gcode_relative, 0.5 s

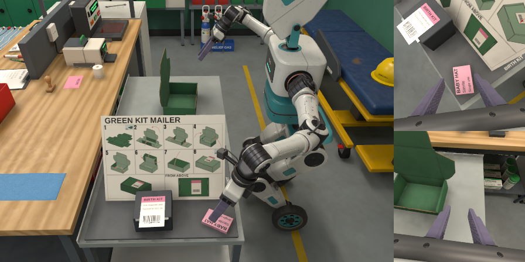R 473 -166 980, 57 9 -82, 2 -100 -9, 45. L 394 726 889, 33 -8 -94, -42 -91 -7, 74. Base. Camera 443 1328 1691, 3 -78 -63, -100 -3 0

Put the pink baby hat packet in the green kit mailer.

T2 G91 G1 X-4.5 Y-4.7 Z-51.9
